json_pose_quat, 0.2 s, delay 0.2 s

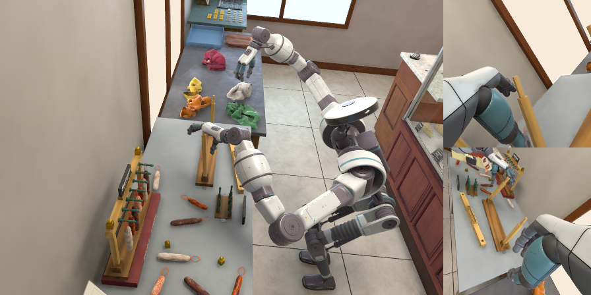R 657 -455 344, 0 0 -100, 70 72 0, 37, tips 22 29 153, 30 87 155, 6 86 154. L 849 74 246, 41 -24 -88, -76 44 -47, 119, tips 22 14 152, 30 -130 154, 6 -130 155. Base. Camera 758 1468 1332, 0 -78 -62, -100 -6 8
{"right": {"position": [0.657, -0.455, 0.344], "rotation": [0.001, -0.375, -0.927, 0.000], "gripper": 0.037, "thumb": [0.022, 0.029, 0.153], "index": [0.030, 0.087, 0.155], "middle": [0.006, 0.086, 0.154]}, "left": {"position": [0.849, 0.074, 0.246], "rotation": [0.120, -0.485, 0.840, -0.212], "gripper": 0.119, "thumb": [0.022, 0.014, 0.152], "index": [0.030, -0.130, 0.154], "middle": [0.006, -0.130, 0.155]}, "base": [0.000, 0.000, 0.000]}

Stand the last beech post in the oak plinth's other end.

{"right": {"position": [0.657, -0.454, 0.345]}, "left": {"position": [0.847, 0.081, 0.225], "rotation": [0.121, -0.485, 0.840, -0.212], "index": [0.030, -0.129, 0.154], "middle": [0.006, -0.131, 0.154]}}
